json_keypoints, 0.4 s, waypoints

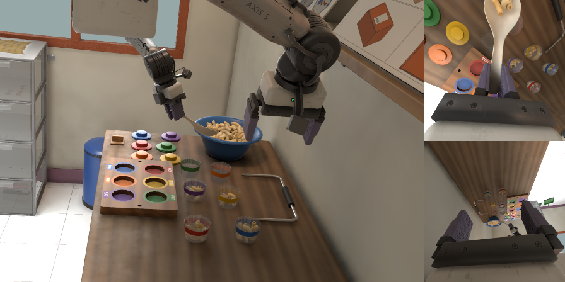R 255 -507 472, 2 31 -95, -100 7 0, 94. L 231 230 217, 40 -3 -92, 42 -88 21, 18. Base. Camera -78 -1245 775, 26 88 -39, 96 -23 13
{"right": {"points": [252.7, -543.9, 586.5, 311.8, -510.8, 472.3, 198.1, -502.7, 472.6]}, "left": {"points": [182.9, 233.5, 326.7, 239.1, 213.2, 220.9, 222.9, 246.7, 212.7]}, "base": [0.0, 0.0, 0.000]}

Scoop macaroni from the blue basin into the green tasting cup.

{"right": {"points": [252.6, -542.2, 586.9, 311.9, -511.1, 472.1, 198.2, -502.0, 472.5]}, "left": {"points": [141.0, 232.9, 307.6, 181.3, 200.7, 198.8, 174.6, 218.6, 192.8]}}
